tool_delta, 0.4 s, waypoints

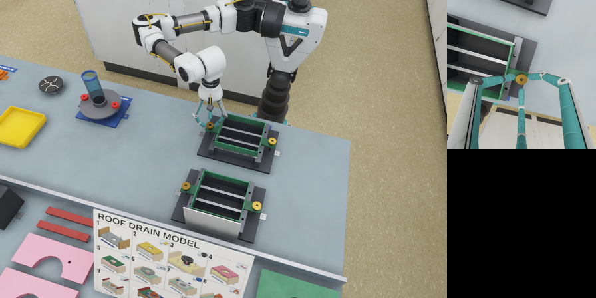R -9 918 749, 0 100 0, -87 0 49, 35, tips 0 -24 200, 21 12 200, -21 12 199. Base. Camera 1861, 4 83 56, 100 -5 0

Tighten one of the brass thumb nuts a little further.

R499501519500500519499t500500500i500500500m500500500 B500500500
